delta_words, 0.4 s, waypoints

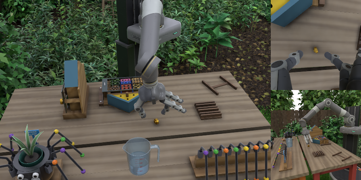R 58 792 996, 11 98 18, 99 -12 7, 68, tips 0 -53 176, 30 125 157, 0 38 178, -30 125 157. Base. Camera 863, -2 56 83, 100 4 0

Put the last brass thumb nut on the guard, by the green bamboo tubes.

R left 2 down 8 near 2 tipnear 7 ccw 13 tipleft 2 close 18t500512500i500500500m500495500r500499501 B500500499
